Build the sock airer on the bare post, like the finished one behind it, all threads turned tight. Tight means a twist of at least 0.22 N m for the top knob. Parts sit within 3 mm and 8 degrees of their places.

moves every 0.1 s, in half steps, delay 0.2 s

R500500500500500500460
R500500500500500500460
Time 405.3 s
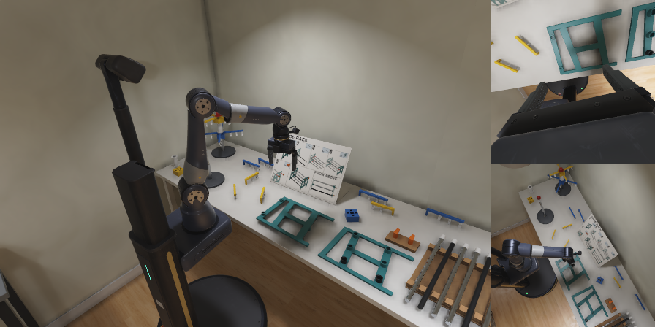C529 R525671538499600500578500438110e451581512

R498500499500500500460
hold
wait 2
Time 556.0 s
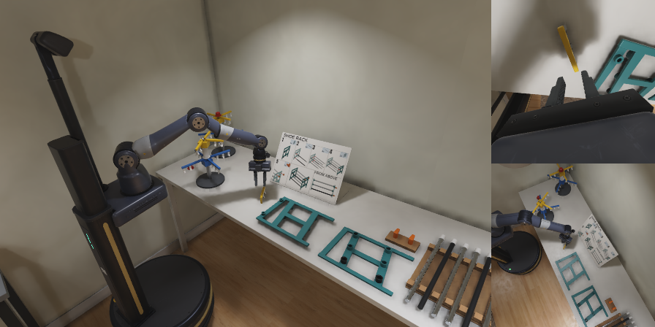C529 R498723578494597475598501479034e432621575

hold
R497498501500500500500
hold
hold
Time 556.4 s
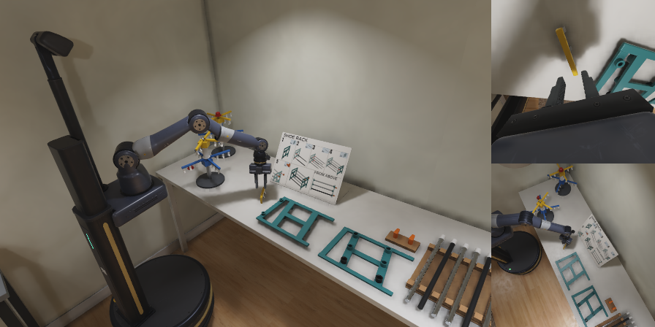C529 R498724578494597475598500479034e433621575

hold
R499516497
R501534498500498500500
R500544500
R500546500
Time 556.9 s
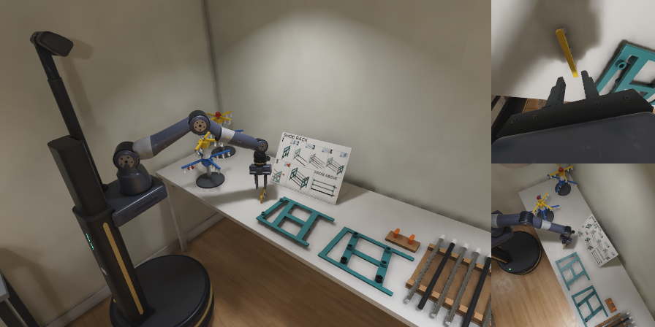C529 R499728578494597475598501479034e433624576

R500542500
R498532499
R498518499
hold
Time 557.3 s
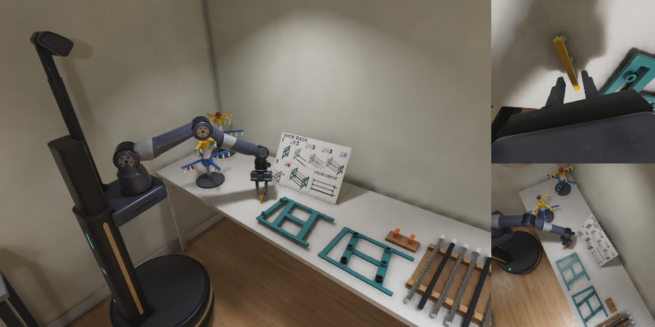C529 R499737578494597475598501480034e435631576

hold
R498498499500500500466
hold
hold
hold
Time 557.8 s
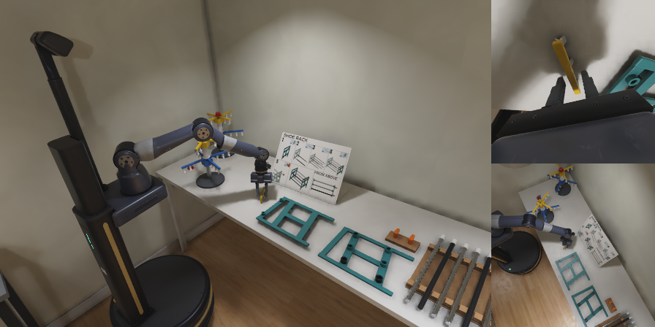C529 R499738578494597475598501480029e435632576

hold
hold
hold
hold
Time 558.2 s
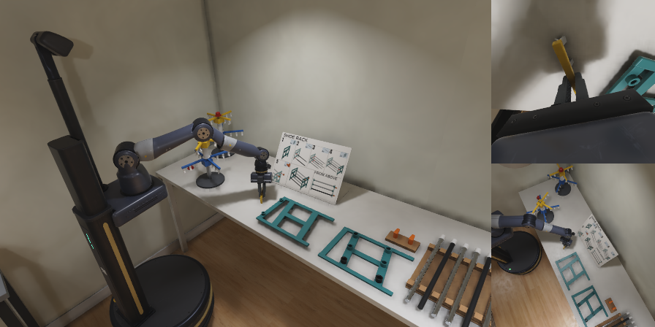C529 R499738578494597475598501480011e435632576

R498472499
R496442499
R484416503500494500500
R468404506500488500500
R447406513500480500500
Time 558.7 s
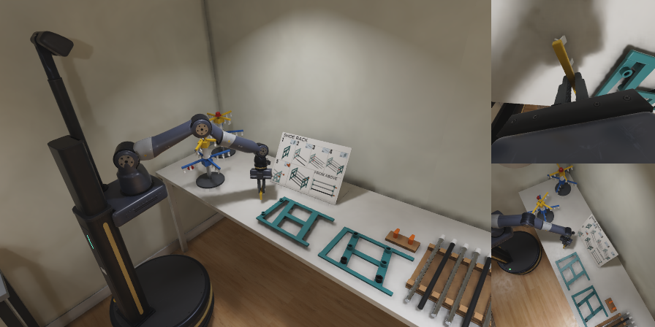C529 R498727578495597475598500482011e433622576

R426420518499472502500
R412428522497466501500
R409434523500464500500
R409436523500464500500
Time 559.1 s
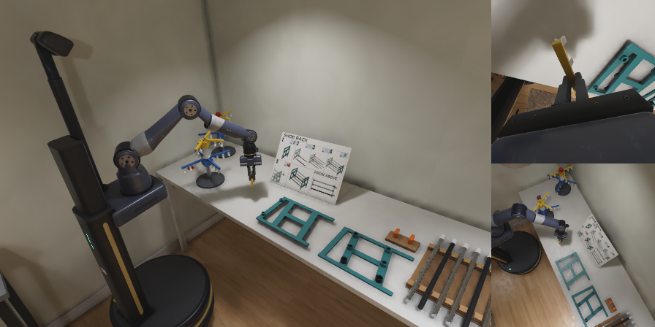C529 R483709582500596474600500502011e421598578

R409436523499464502500
R409436523499466502500
R409434523501466503500
R409436523501464503500
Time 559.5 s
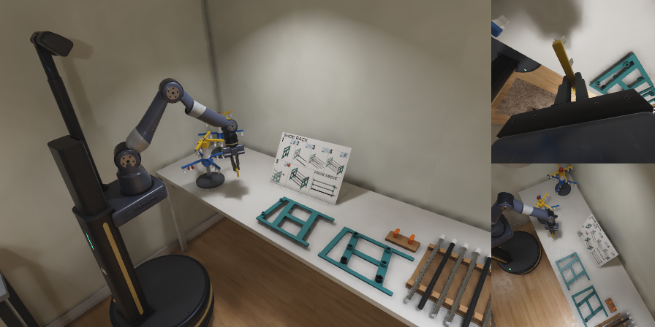C529 R463695588508596475596500529011e403579578

R414438522500466500500
R432452518500474500500
R454468511499482502500
R479484505
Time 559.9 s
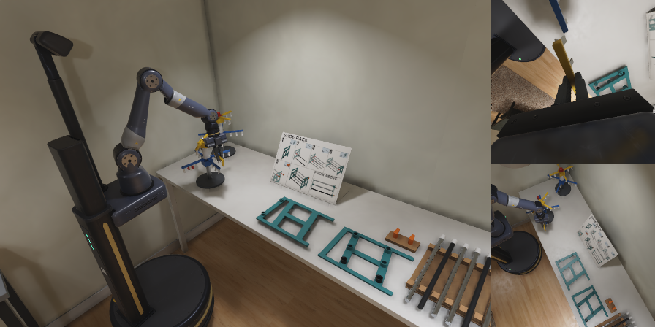C529 R445682593514597478586500552011e384567575

R495494502500498500500
hold
hold
hold
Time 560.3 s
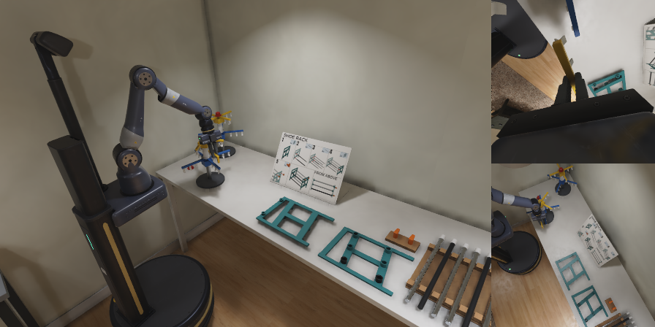C529 R442680594514597478584501555011e382565574

hold
hold
R501500498
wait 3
B500503500
B500510500
B500516500
B499513500
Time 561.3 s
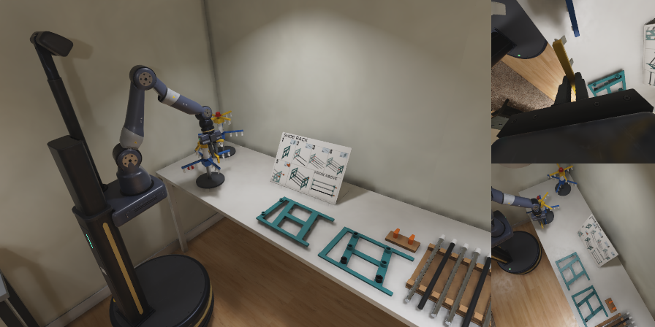C529 R441680594514597478584501555011e380565575

hold
hold
hold
hold
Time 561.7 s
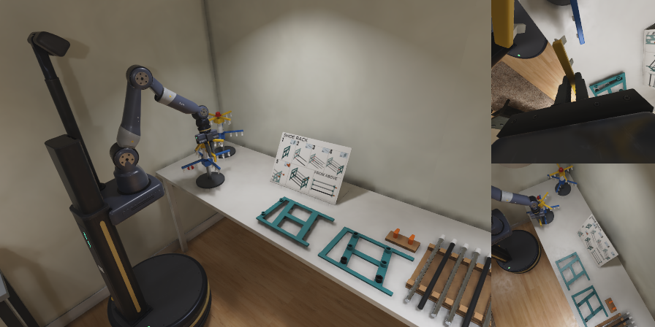C529 R438680597514597478584500555011e377565577

hold
R497474501500498500500
R496448505500492500500
R487424519500484500500
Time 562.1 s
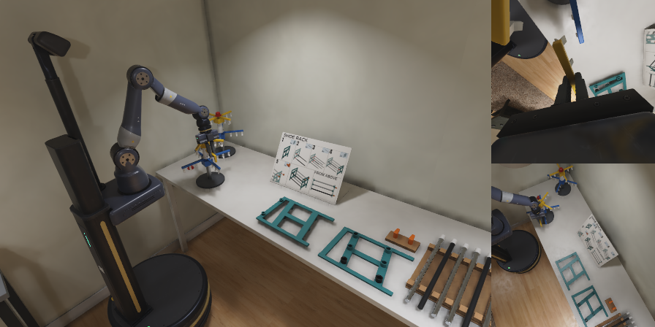C529 R438678597514597478583501555011e376565576

R475412536500476500500
R459420556500468500500
R449442573499460502500
R444466586499456502500
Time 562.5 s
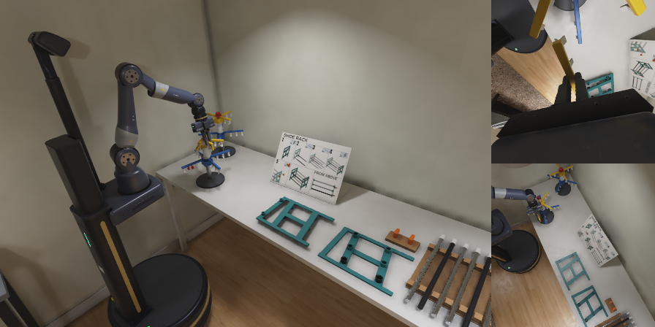C529 R433661604518596481572500569011e365560572

R440484591502456501500
R437498594502456501500
R437510592502458501500
R441520587501460503500
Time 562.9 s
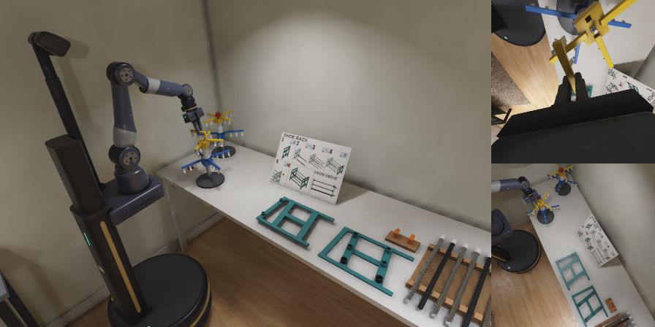C529 R420656624523596487545501589011e359560574

R450526576501464503500
R467536550502476501500
R486540521
R496526505500498500500
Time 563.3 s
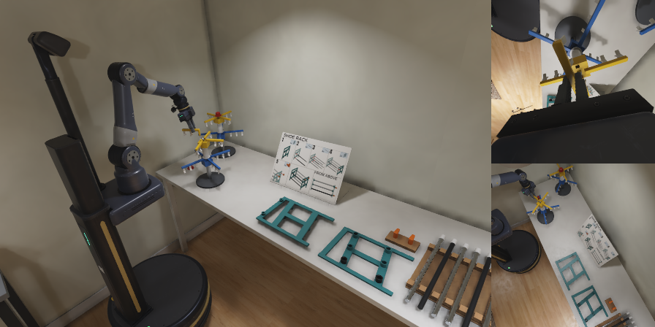C529 R410662641525597494521501598011e359561582

hold
hold
hold
hold
hold
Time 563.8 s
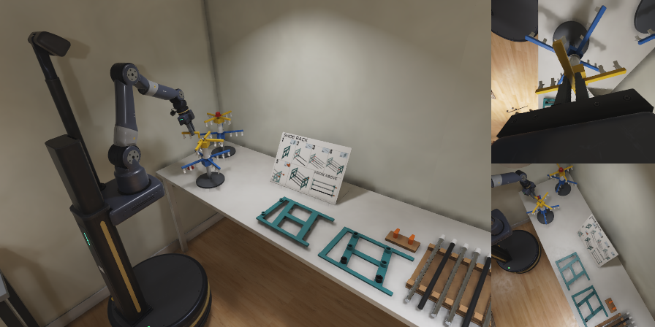C529 R409665641525597494520501598011e360562584

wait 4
R503508497502500501500
R506516496
R506518496
R501518496
R501522498
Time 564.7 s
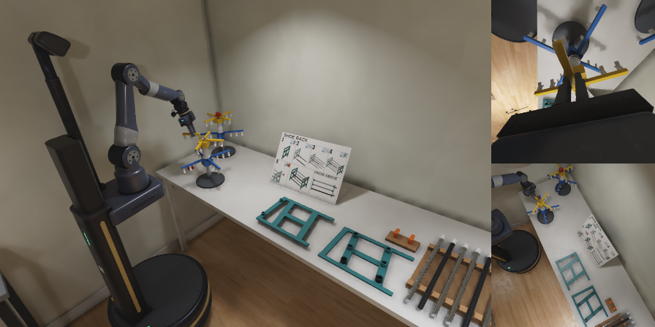C529 R410668641525597495520500598011e361563585

R501526498
R501528498
R501530498
R498520499
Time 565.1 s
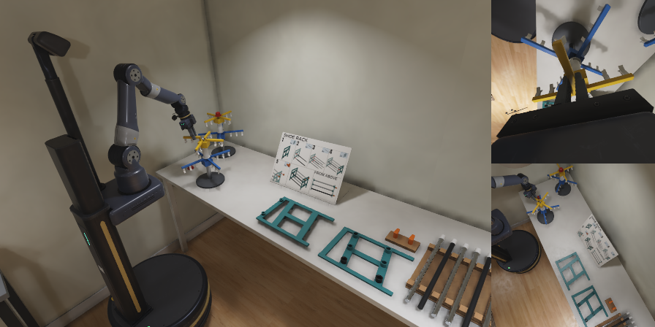C529 R410674641525597495520500598011e362564587

R496506499
hold
hold
hold
